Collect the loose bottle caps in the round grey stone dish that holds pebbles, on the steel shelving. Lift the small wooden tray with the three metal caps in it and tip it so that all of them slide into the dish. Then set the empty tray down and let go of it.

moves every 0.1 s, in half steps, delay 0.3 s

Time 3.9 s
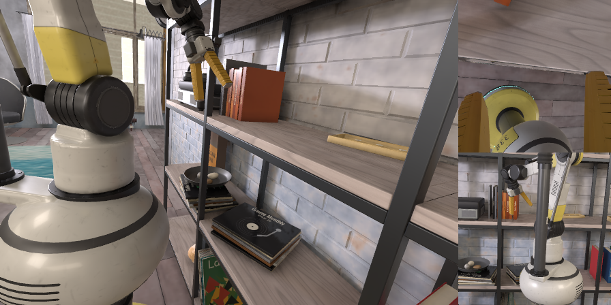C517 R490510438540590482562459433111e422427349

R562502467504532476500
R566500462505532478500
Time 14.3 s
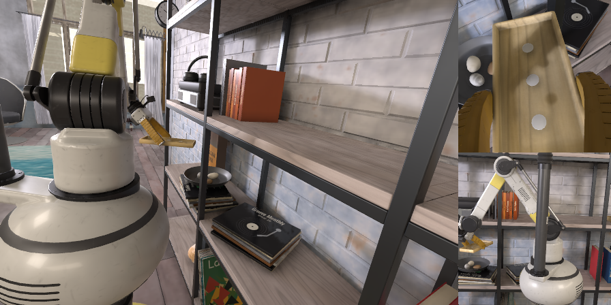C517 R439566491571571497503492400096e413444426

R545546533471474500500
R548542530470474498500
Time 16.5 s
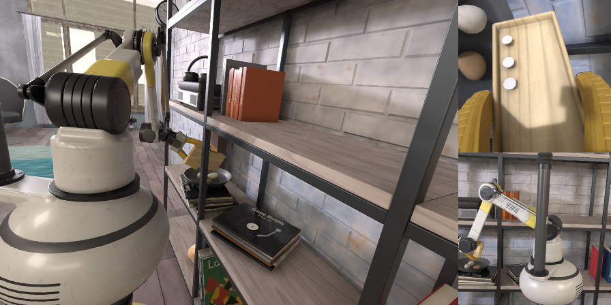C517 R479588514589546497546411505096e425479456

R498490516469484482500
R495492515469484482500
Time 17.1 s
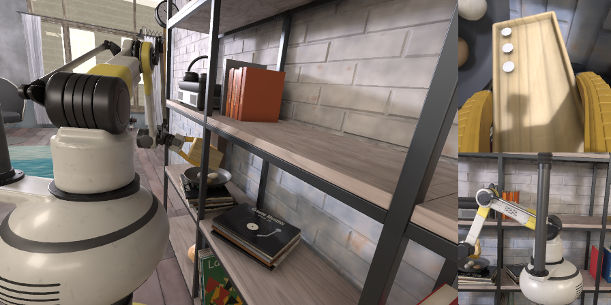C517 R479584519596529500526413543096e423486459

R493496514469490477500
R493498514472492480500
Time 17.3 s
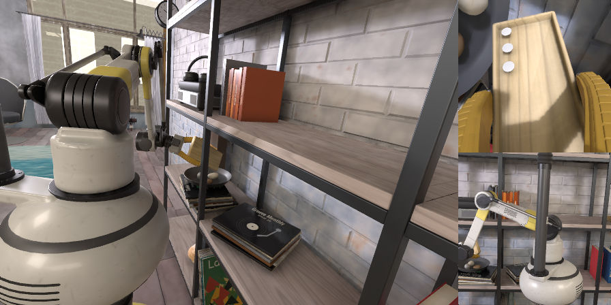C517 R478584520598522501518417553096e422490460

R493498512476496482500
R494498509480496484500
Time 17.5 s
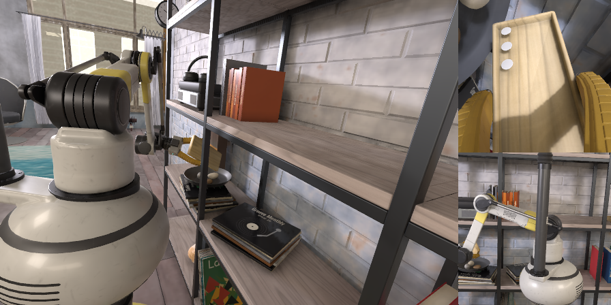C517 R478583522599514502510424564096e421494461

R495498508484496487500
R496498505489498490500
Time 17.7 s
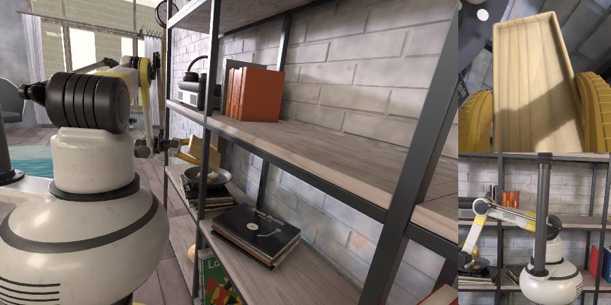C517 R477583523600508503503430571096e420498462

R498500504494500494500
R498500501496500498500
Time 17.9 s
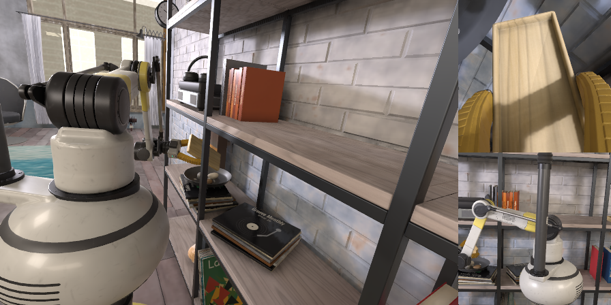C517 R476583524600503504498435576096e419501462

hold
hold
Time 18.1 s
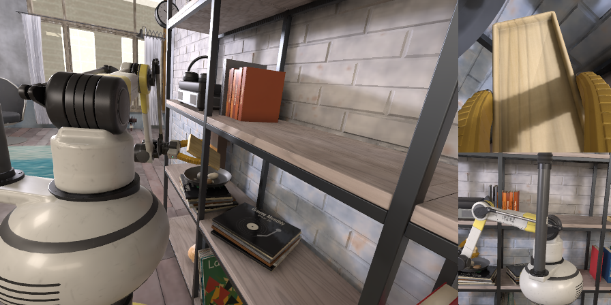C517 R476583525600500505496438578096e419503463

hold
R492492488504500502500
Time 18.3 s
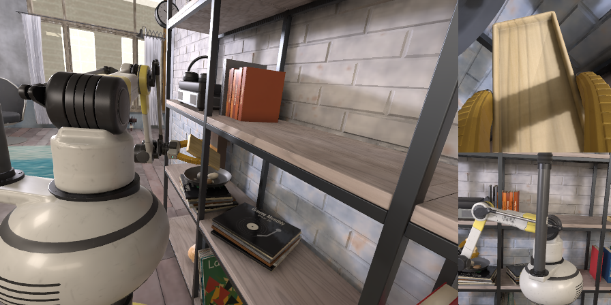C517 R476583525600500505496439579096e419504463

R481486474509500506500
R463476455514500515500
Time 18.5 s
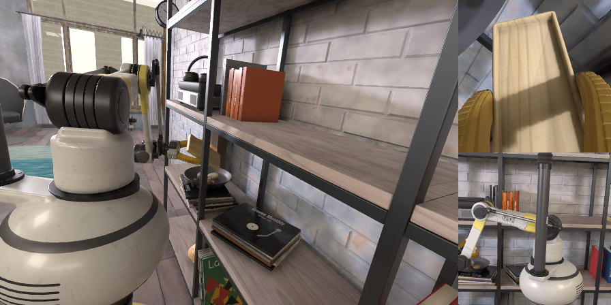C517 R476583525600500505496439579096e419504463

R451468439519500519500
R444460425523502521500
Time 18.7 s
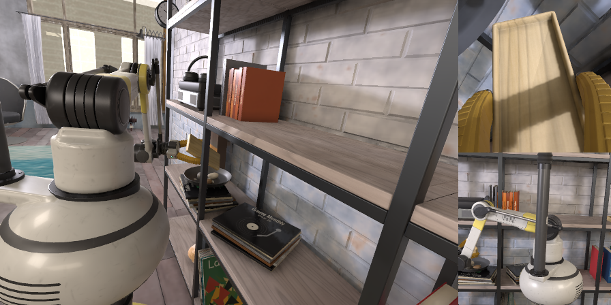C517 R475582523600501505497437578096e418503463

R440456419524504522500
R440452415525506524500
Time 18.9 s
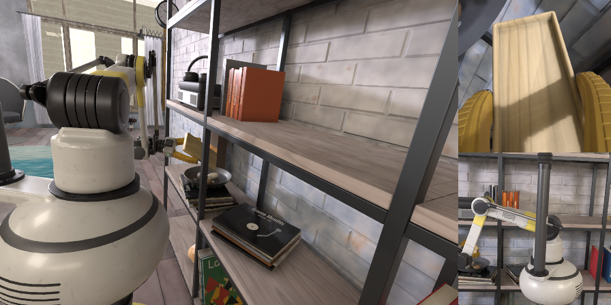C517 R471580518600507506500433574096e416497461

R442448414525506524500
R446446413525508524500
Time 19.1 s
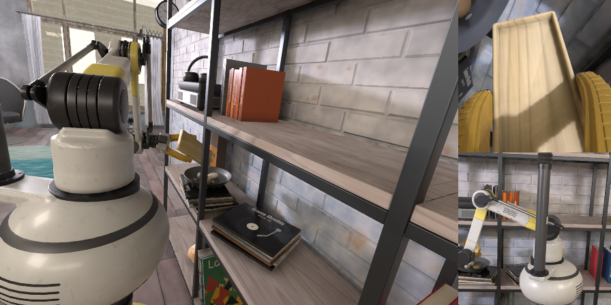C517 R465576510599514507506427568096e413487458

R448442412527508523500
R454438411527510523500
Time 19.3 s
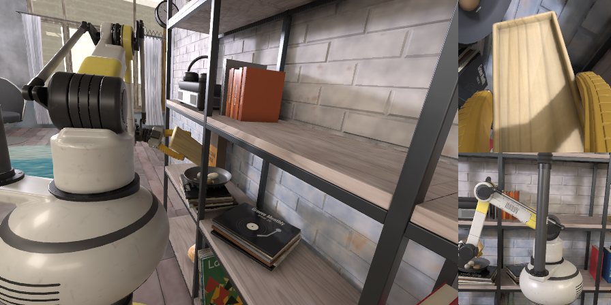C517 R458571502597522507513422561096e409476452

R460436414527512523500
R466432415527514523500
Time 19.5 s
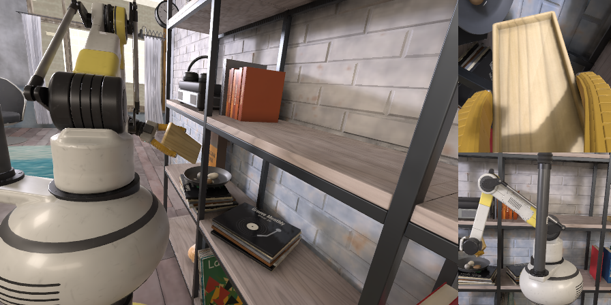C517 R453565493595530507522418553096e407466445

R470430414527514523500
R478428414528516520500
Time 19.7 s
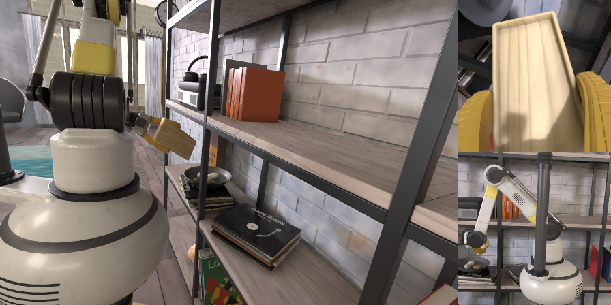C517 R448559484593537507530416544096e406455436

R489426417528520517500
R499424422528522517500
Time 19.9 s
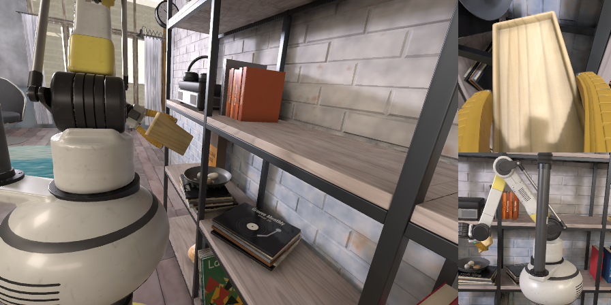C517 R444552475590544507539415534096e408445425

R509426430529524515500
R517428434528526510500
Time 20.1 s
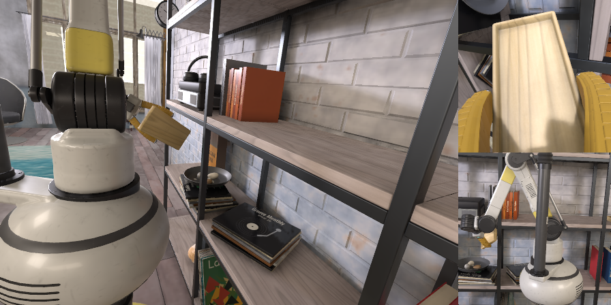C517 R442545466586550506547415523096e411436411

R524432439527528509500
R532436446526528507500
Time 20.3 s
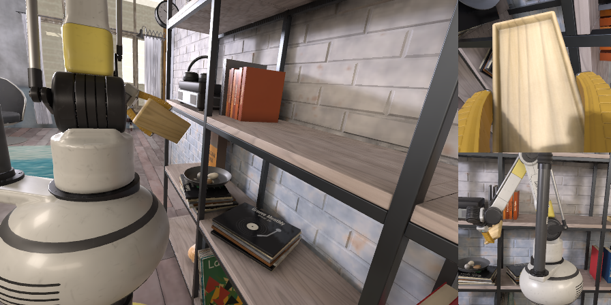C517 R442537458583555505554417511096e418429397

R538442452525530502500
R539446458523532499500
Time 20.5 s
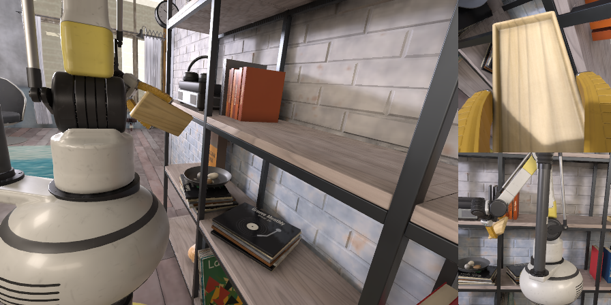C517 R444530452581558503558419497096e425425383

R546448461522532497500
R551454464524532496500
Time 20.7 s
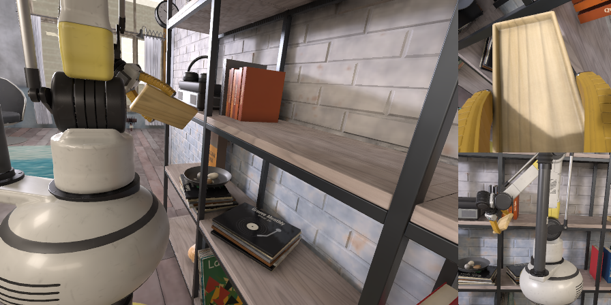C517 R448524446579561500560422484096e431424370

R553460468523532495500
R556466473520532494500
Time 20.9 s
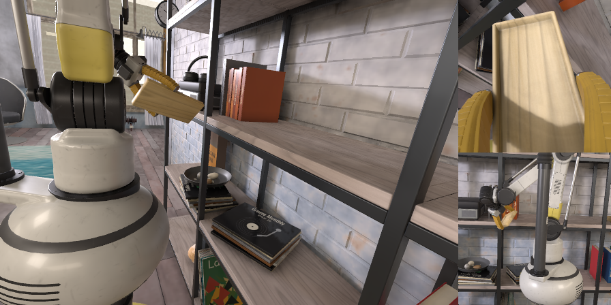C517 R452518442579561496557424470096e435425361

R562474474520532494500
R567480475520534494500
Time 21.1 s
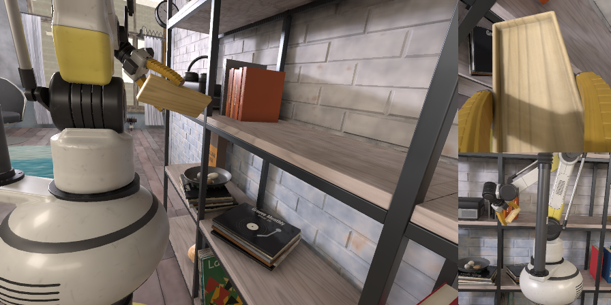C517 R458514438579561492553427457096e437426353

R568486477519534492500
R572492479519534492500
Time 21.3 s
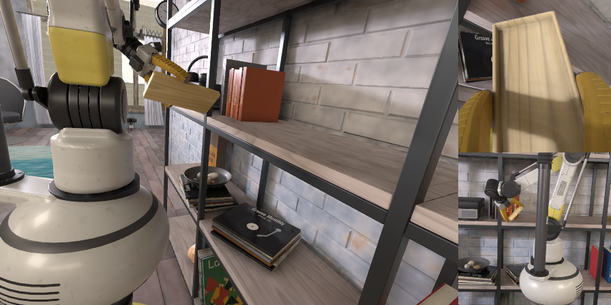C517 R464510435578561487546429446096e437427348

R578498480521532491500
R583502477521532491500
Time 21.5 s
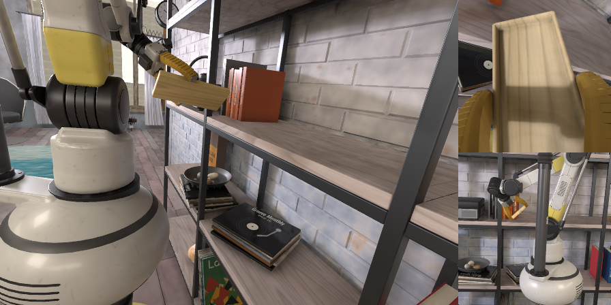C517 R471509433577561481538433436096e435428345

R586504478519532492500
R586506478518532491500
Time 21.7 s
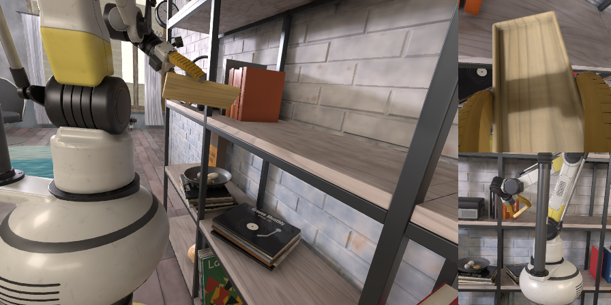C517 R478508430576561476528437427096e432428345

R592508476518534491500
R595510474518532491500
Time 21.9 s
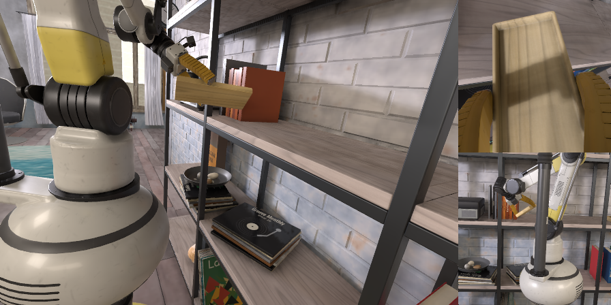C517 R487509428574561471517442420096e429428346

R597510470519532492500
R603510464521532491500
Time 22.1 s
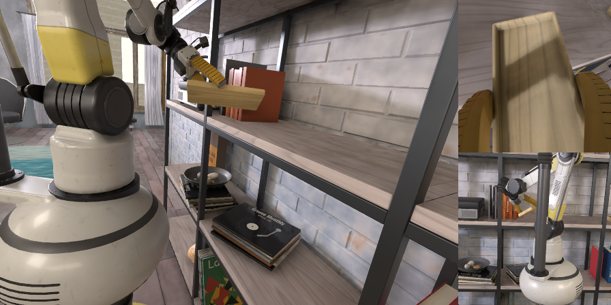C517 R496510425571561466505447415096e426427349

R604510461518532491500
R606512457518532491500
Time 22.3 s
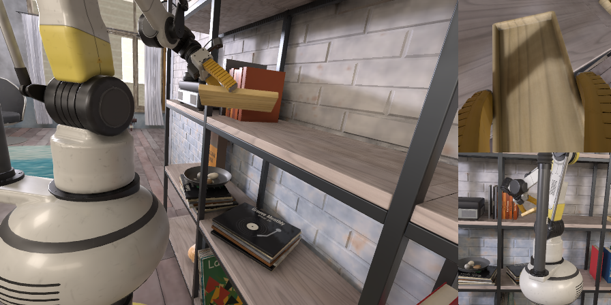C517 R506511422568562462493453412096e425426354

R603512457518530491500
R602512455518528491500
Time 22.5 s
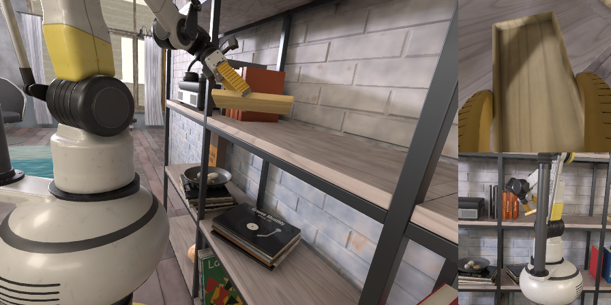C517 R517512418565563458482460410096e424425359

R604512454518528491500
R604514454515528490500
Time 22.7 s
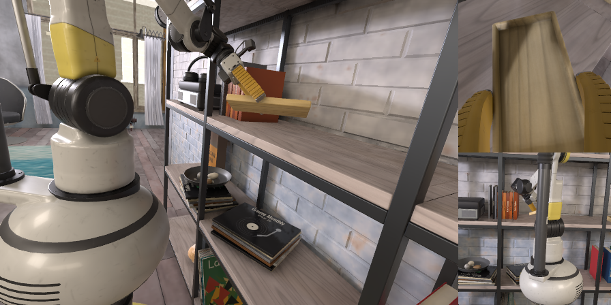C517 R528513413561565455470466411096e426424365

R604516454515528490500
R606518457515528490500
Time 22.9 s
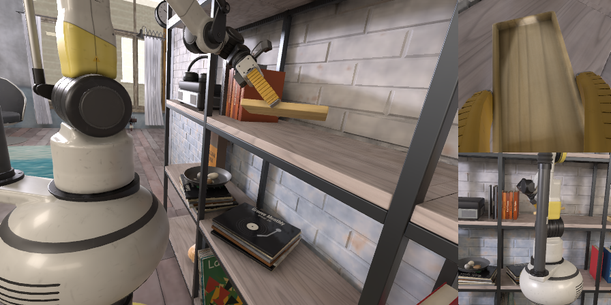C517 R538514408558566453460473413096e430424370

R604518458515528490500
R606520457515528490500
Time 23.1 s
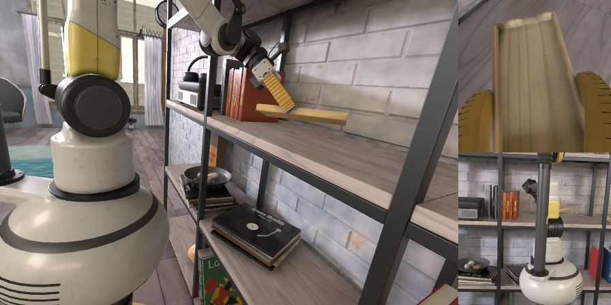C517 R549516403555567450450479416096e435424374

R602522459512526490500
R594524465511522491500
